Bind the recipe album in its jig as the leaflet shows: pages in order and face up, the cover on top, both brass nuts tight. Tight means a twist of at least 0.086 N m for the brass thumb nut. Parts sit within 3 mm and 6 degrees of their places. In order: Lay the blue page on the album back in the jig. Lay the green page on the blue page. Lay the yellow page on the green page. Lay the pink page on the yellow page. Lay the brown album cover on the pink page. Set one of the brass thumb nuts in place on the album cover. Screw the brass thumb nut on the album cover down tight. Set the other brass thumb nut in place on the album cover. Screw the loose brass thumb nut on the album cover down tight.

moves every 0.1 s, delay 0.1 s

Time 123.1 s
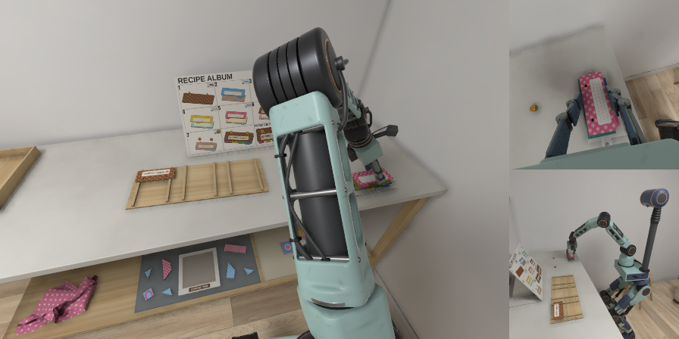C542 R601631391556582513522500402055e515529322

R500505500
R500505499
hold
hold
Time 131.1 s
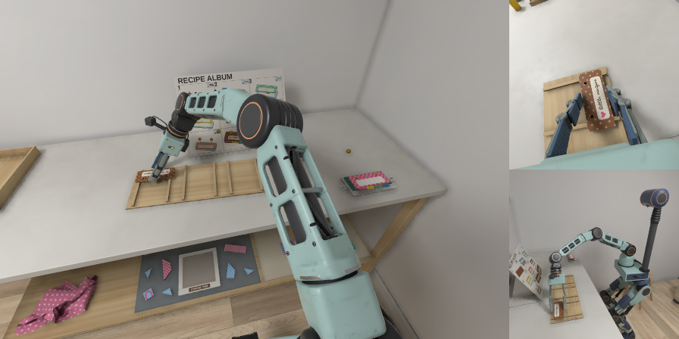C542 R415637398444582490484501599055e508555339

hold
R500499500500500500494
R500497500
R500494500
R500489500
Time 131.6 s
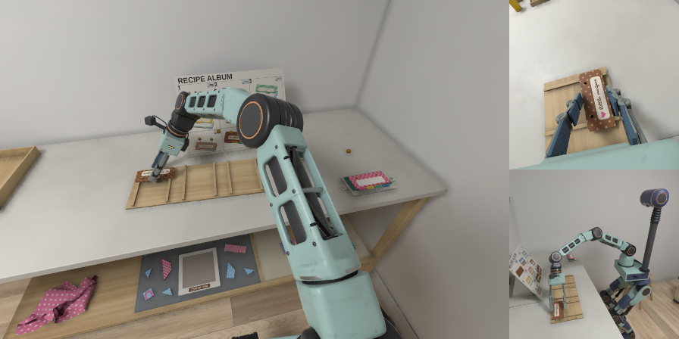C542 R415637398444582490484501599055e508554339

R500484500
R500483500
R500485500
R500492500
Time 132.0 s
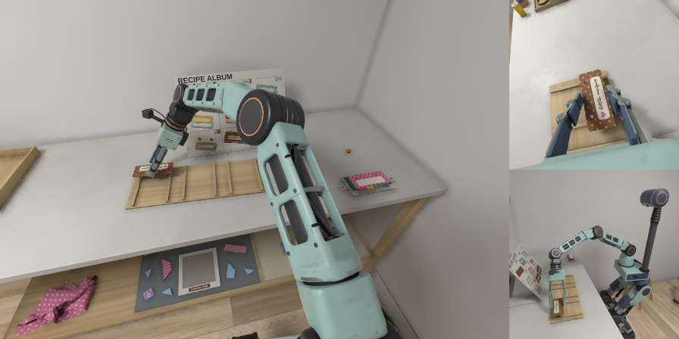C542 R415631398444582490484501599055e508552338

R500498500
hold
hold
R506499500
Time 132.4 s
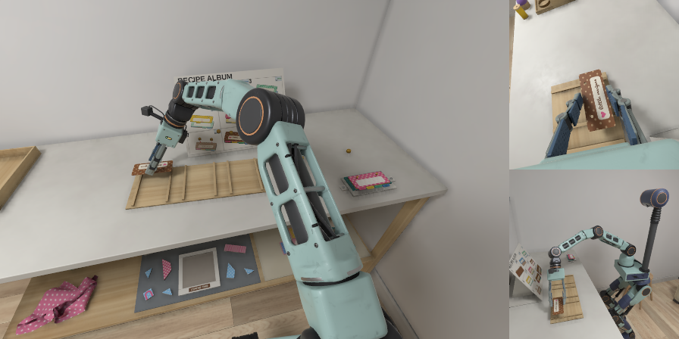C542 R415629398444582490484501599055e508551337

R514498500500501500500
R528495501500503500500
R540494501500506500500
R552493501500512500500
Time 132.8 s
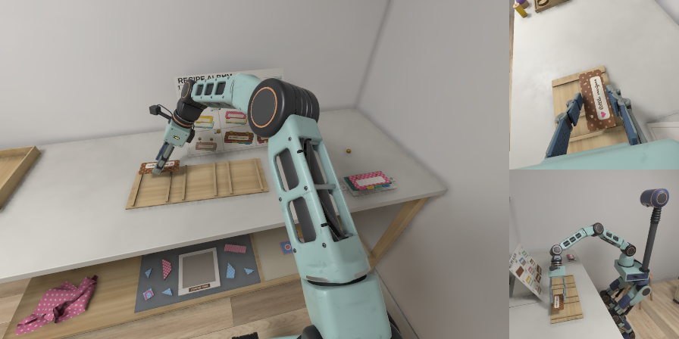C542 R424628398443582492487501599055e513547336

R559492501500519499500
R562492501499525498500e530456465
R563493501499529498500e520459460
R562494501499531497500e513463459
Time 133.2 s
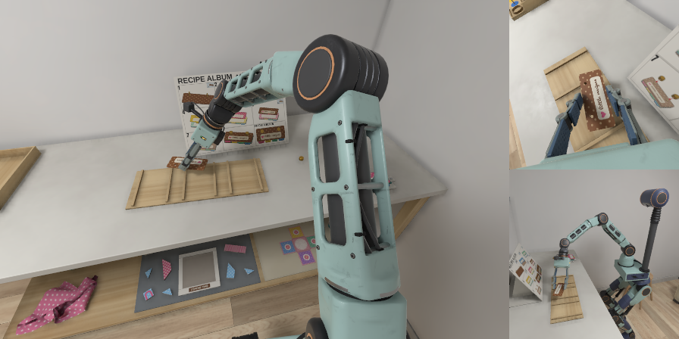C542 R446624399443582507513500599055e528530326

R562495501498532496500
R561495501498533496500
R560495500498533497500
R559496499497532498500
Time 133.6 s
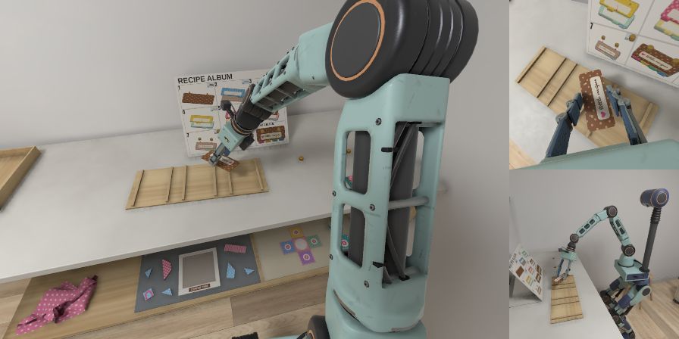C542 R473622400456584532559500581055e533516308

R559497500497532498500
R559497500498533498500
R559497499499533499500
R559498498499533499500
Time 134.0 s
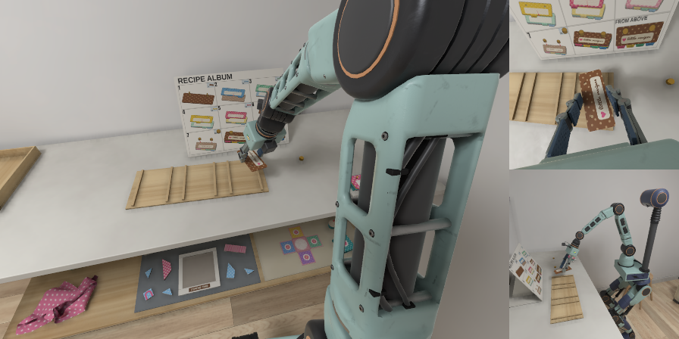C542 R499620399477586546590501543055e530509296

R559500498499533499500
R558501498500533499500
R558502498502534499500
R558503496502533498500
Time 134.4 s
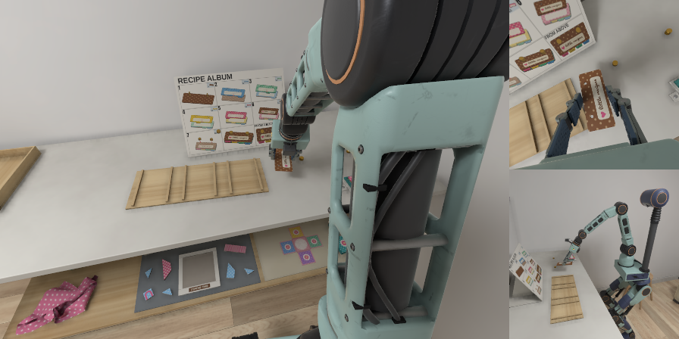C542 R529619398505586551599502488055e525508290

R558504496502533498500
R559506495502533497500
R558507494502533497500
R558507494501534497500
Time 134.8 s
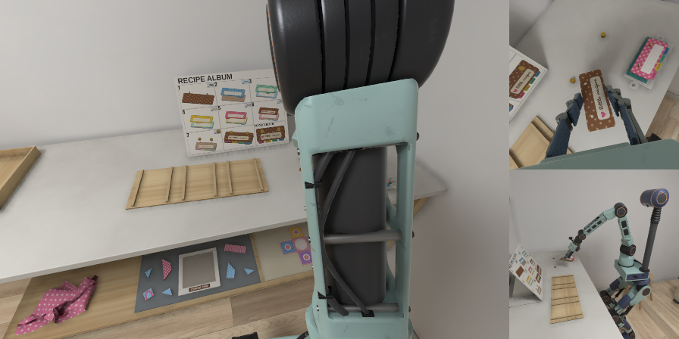C542 R555621395531584545581501442055e516510294

R559508493501533497500
R560508493500532497500
R559508492500530497500
R555509492500524498500
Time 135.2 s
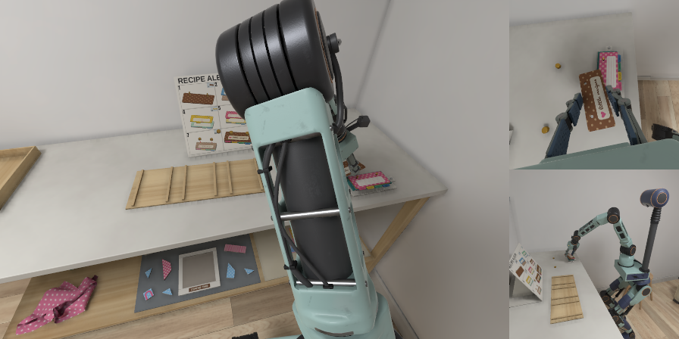C542 R580624392551582525544500410055e507519307

R550509493500516499500
R543508494500509499500
R533507496500504500500
R521505497
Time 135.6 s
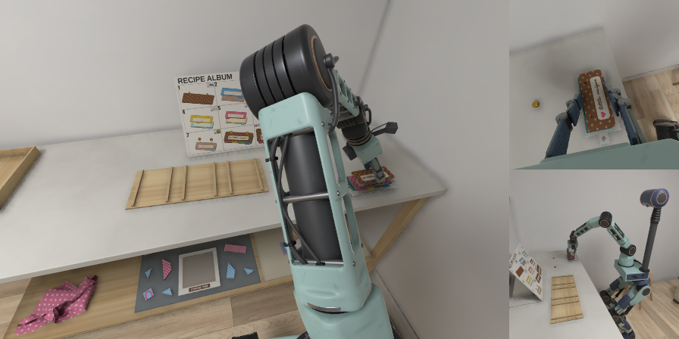C542 R601628389557581513523500403055e511528320

R513503498
R505502499500500499500
R501500500
hold
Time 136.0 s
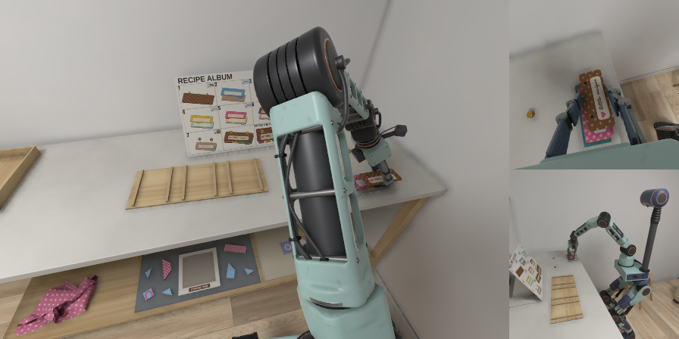C542 R606629388557581513522500402055e515529322

hold
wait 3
R496501502
R491501504
R487501505
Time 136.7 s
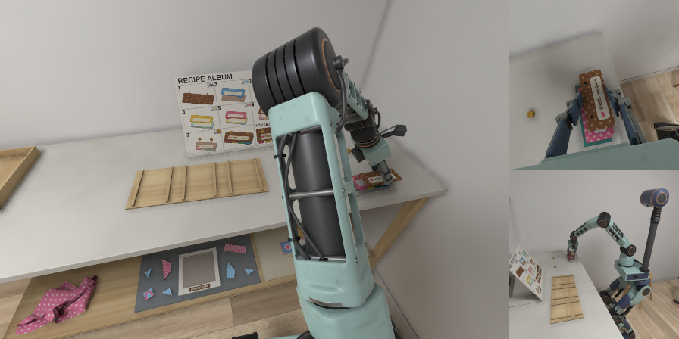C542 R605629389557581513522500402055e515529322

R487502505
R489504504
R493504503
R497504501
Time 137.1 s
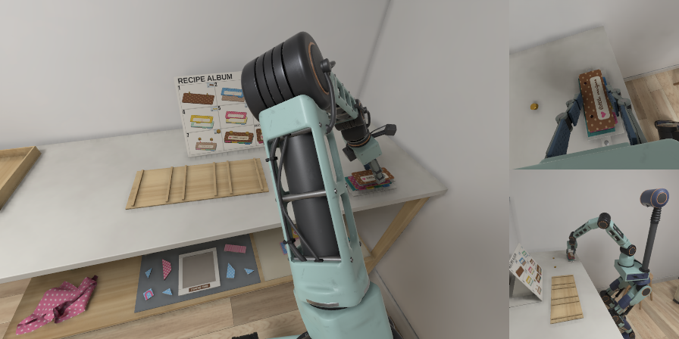C542 R600630391557581513522500402055e511530323

R499505500
R500505500
R500505500
hold
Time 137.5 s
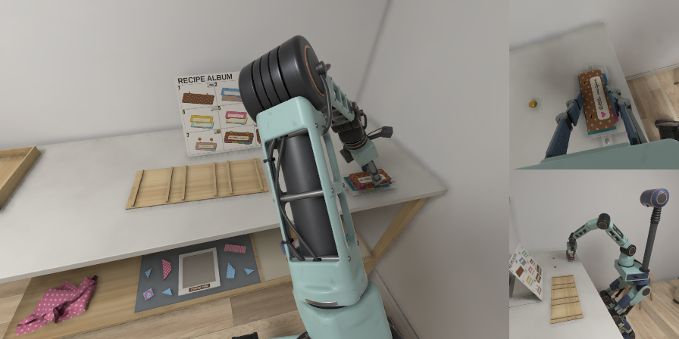C542 R599632391557581513522500402055e511531323

hold
hold
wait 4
R501501499
R501502499
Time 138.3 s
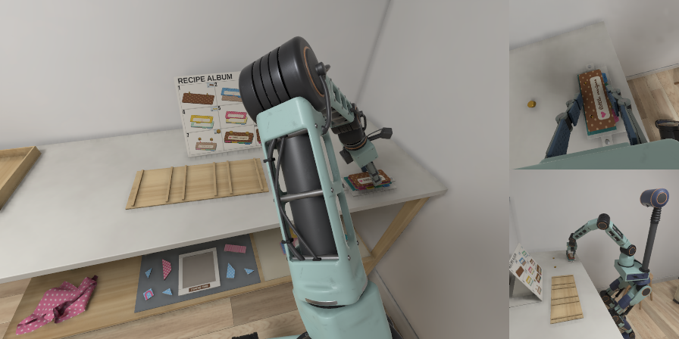C542 R599633391557581513522500402055e511531324

R500502500
R500502500
R500502500
hold
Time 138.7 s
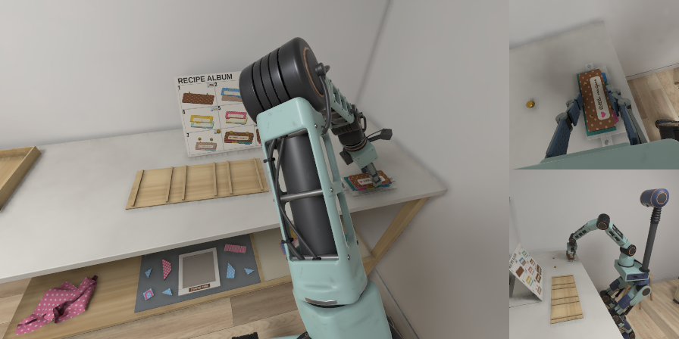C542 R599634391557581513522500402055e511532324

hold
R500500500500500500510
R500501500500500500509
hold
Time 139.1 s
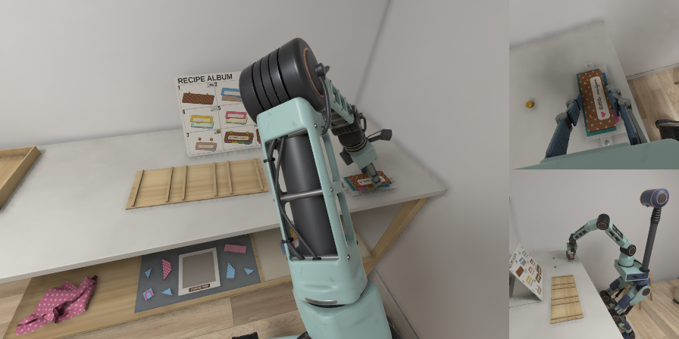C542 R599634391557581513522500402055e511532324

hold
R500499500
R500494500
R500487501499498500500
R499481508495491499497
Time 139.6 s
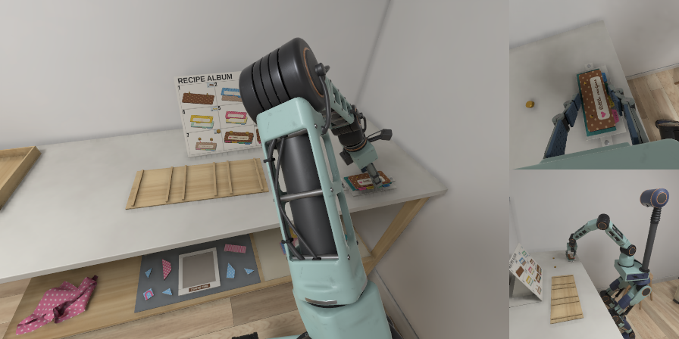C542 R599634391557581513522500402064e511532324

R497479516489483498494
R497484520482472496500
R496491520477463494497
R497495519475459493500
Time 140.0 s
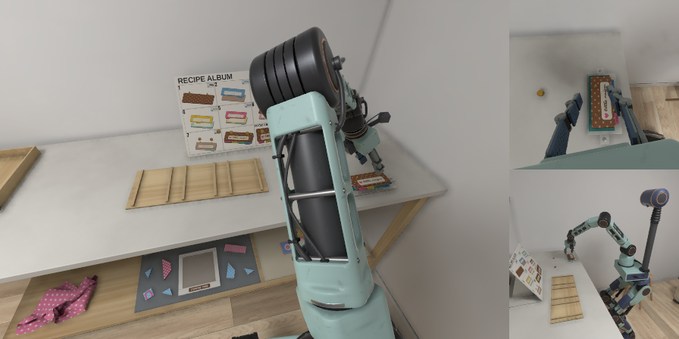C542 R599626395556581514540488409058e515528322

R496496519474459493497
R497496519474459493500
R497497519474458492500
R497498518475459492500
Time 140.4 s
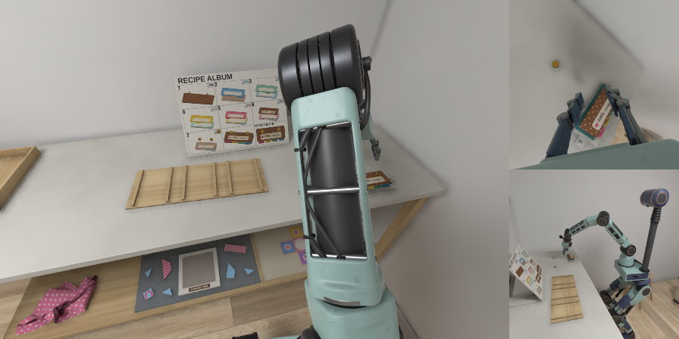C542 R597624405556582516581451468052e523527323

R496499518475459492496
R497501518474459492500
R497502518474459492500
R497504518475459491500
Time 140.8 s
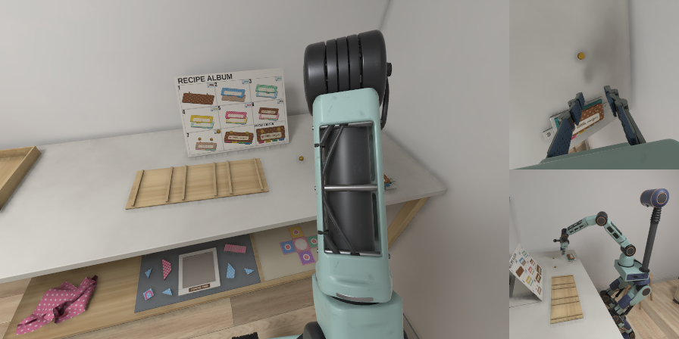C542 R596623413555582518572443539048e530529325

R497505517475459491500
R496506517475459491500
R497506517476459491500
R497506517477461491500
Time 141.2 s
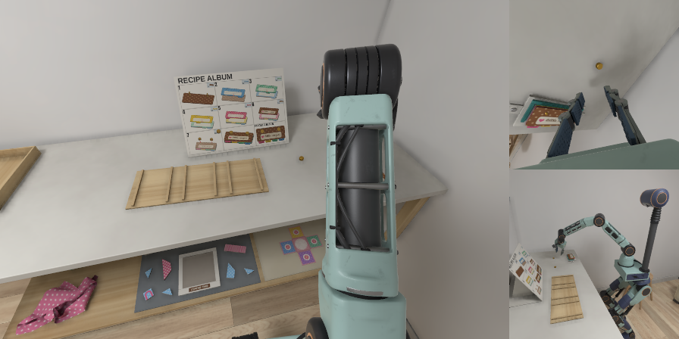C542 R594625419554582519532459586048e536533328

R497506517479465492500
R497508518483471494500
R497508519488479495500
R497506516494488497500
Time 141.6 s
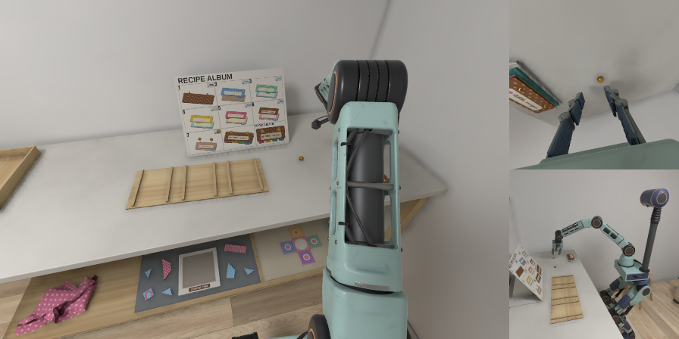C542 R593628428553582521472494596048e541538332

R498505511
hold
hold
hold
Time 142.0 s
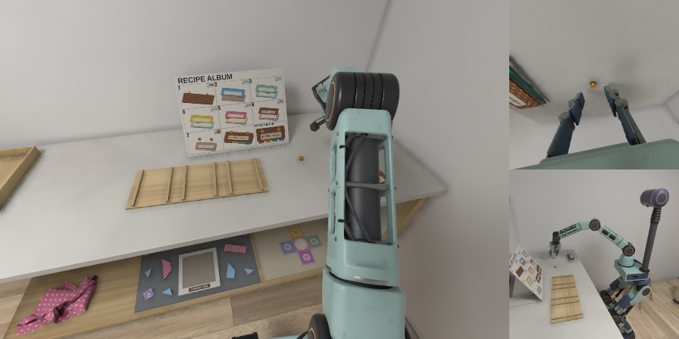C542 R592631433553582522462500592048e542543335

hold
R500500501
hold
hold
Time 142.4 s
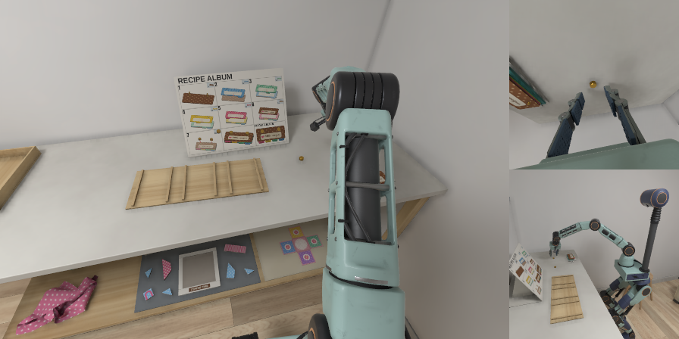C542 R592630433553582522462500592048e542543335

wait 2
R503504501500500500496
R506508503500500500486
R509512504
R510513504
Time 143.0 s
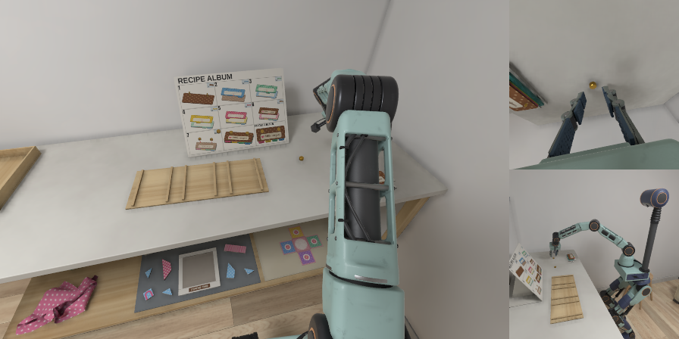C542 R593632433553582522462500592040e543544336

R508513503
R505512502
R502508501
R501505501
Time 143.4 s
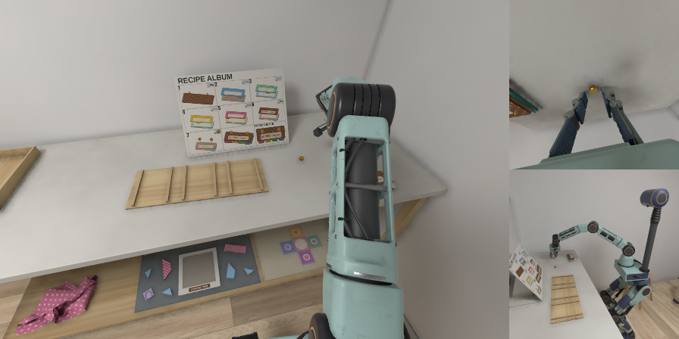C542 R597638435553582522462500592034e545548339

hold
hold
R500500500500500500478
hold
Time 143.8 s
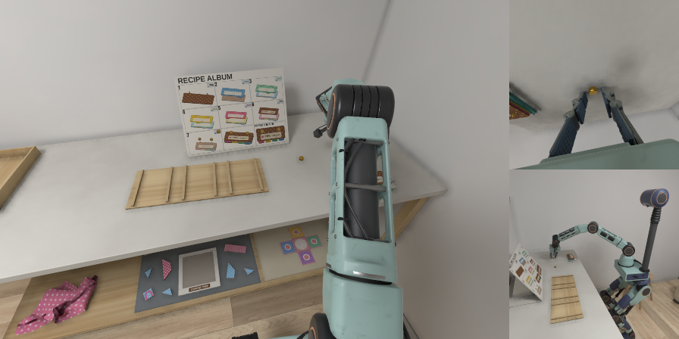C542 R597639435553582522462500592034e545549339

hold
hold
hold
hold
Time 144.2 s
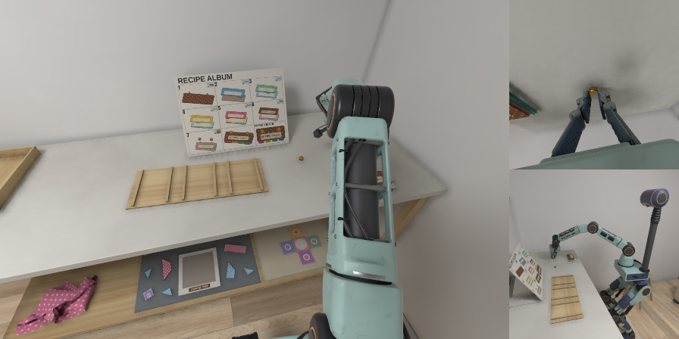C542 R597639435553582522462500592017e545549339

R500499500500500500493
R500497500
R500493500
R500487500
R500482500
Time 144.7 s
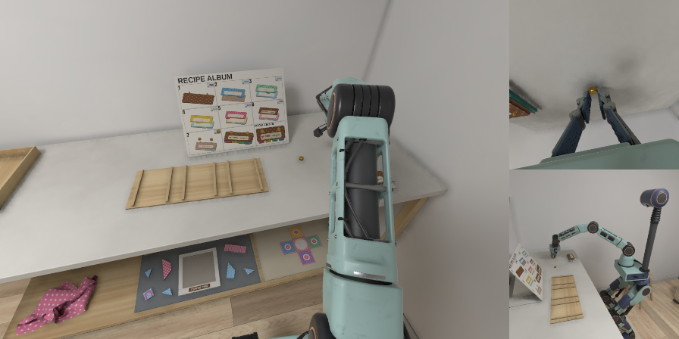C542 R597638435553582522462500592016e545549339

R500482500
R500486500
R500492500
hold
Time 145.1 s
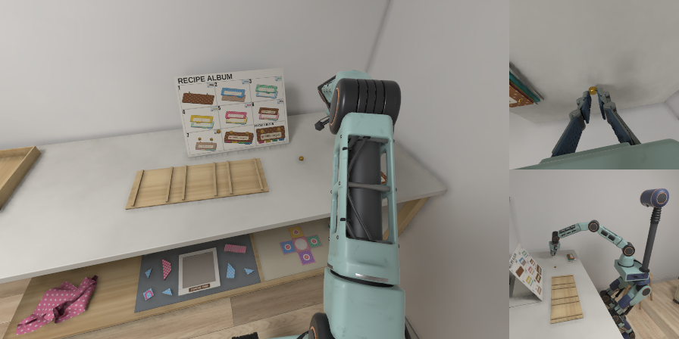C542 R597631435553582522461500592016e545546337

hold
hold
R499498494
R497495486
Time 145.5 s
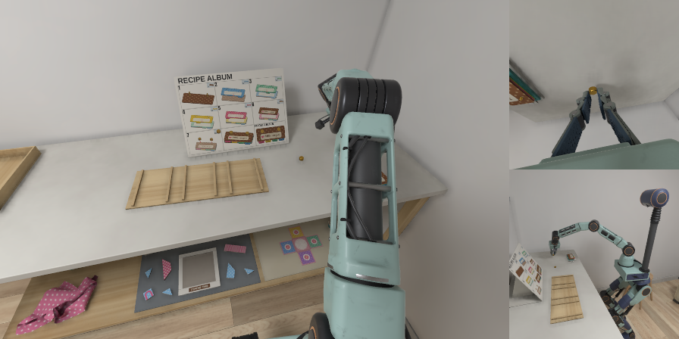C542 R597630435553582522462500592016e545546337

R493489474
R489487463499499500500
R486486452
R485488444
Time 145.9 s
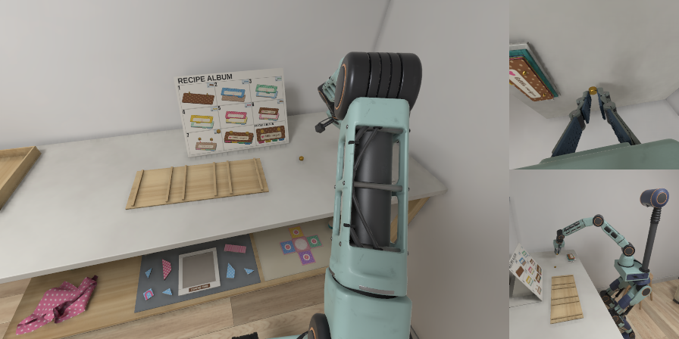C542 R593625422553582523460500592016e542534329

R485497444499500500500e484466462
R486507449e485475469
R488511458499500501500e489484477
R491510467e493489483
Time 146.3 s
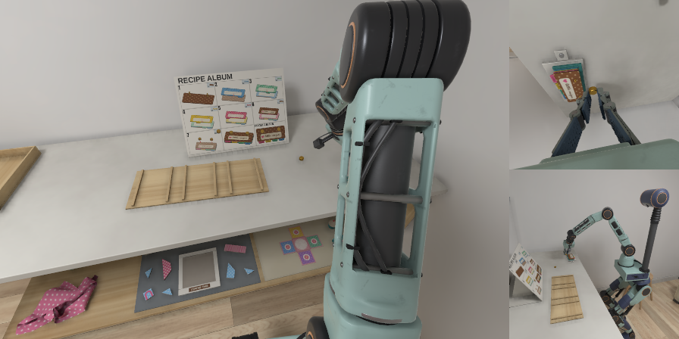C542 R587625399553582524460500592016e536519313

R494508479499500500500
R497505488
R498503494
hold
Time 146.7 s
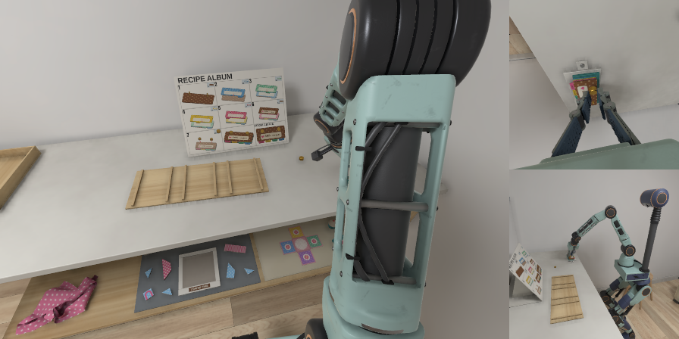C542 R585628390553582523460500591016e533515307

hold
hold
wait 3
R505501502
R509502503
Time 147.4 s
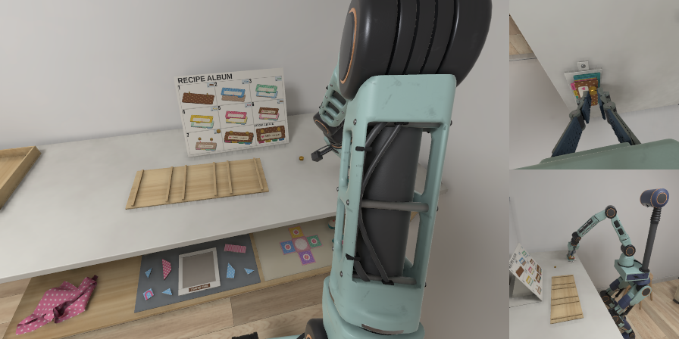C542 R585628390553582523460500592016e533515307

R511503504
R511503504
R508505503
R504505502
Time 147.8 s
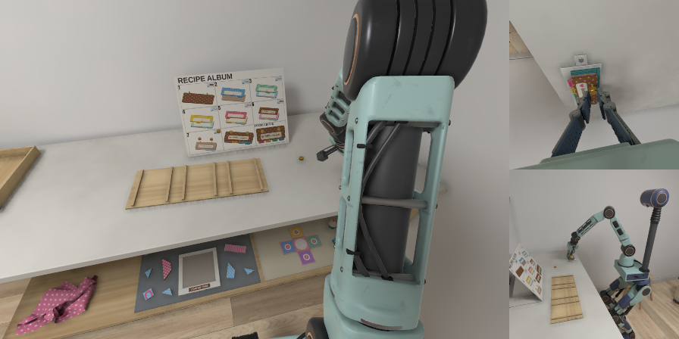C542 R589629392552582523460500592016e535516309

R501505501
R500505500
R500504499
R500503500
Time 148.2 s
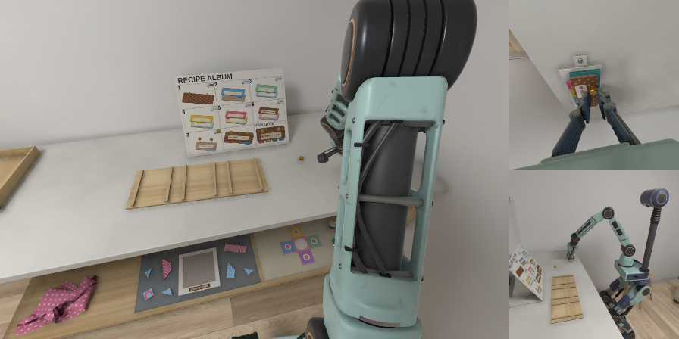C542 R590632392553582523460500592016e535518311

R500502500
hold
hold
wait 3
R500500500500500500513
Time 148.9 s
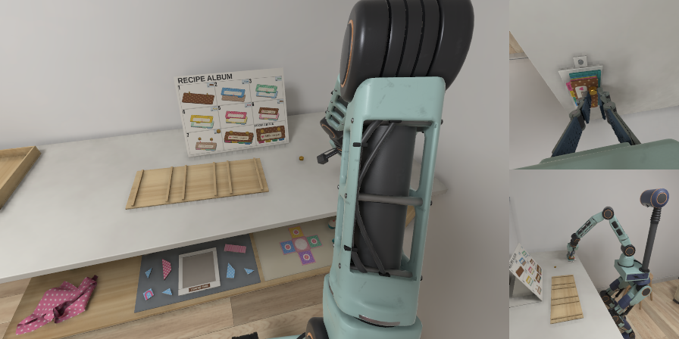C542 R591632392553582523460500592016e535518311

hold
hold
hold
R500500500499497502500
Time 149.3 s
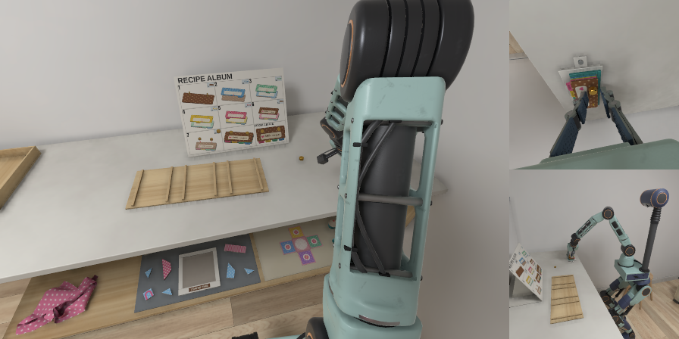C542 R590632392553582523460500592030e535518311

R500499500496493507500
R501498500493488512500
R502498501489482516500
R501498500487479519500
